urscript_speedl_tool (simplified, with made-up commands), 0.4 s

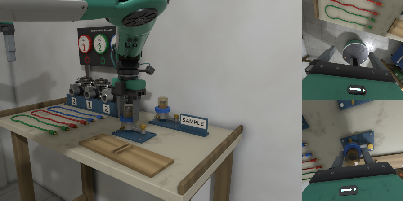R -74 232 739, -1 100 -1, 78 0 -63, 57. L -455 43 723, 0 100 -1, 85 -1 -53, 110. Camera 296, 0 24 97, 100 0 0

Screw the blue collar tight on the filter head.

right: speedl(in_tool([0.000, 0.001, 0.001, 0.01, 0.01, 2.08]), a=5)
right: rq_move(146)
left: speedl(in_tool([0.000, 0.000, 0.000, 0.00, 0.00, 0.00]), a=5)
left: rq_move(0)
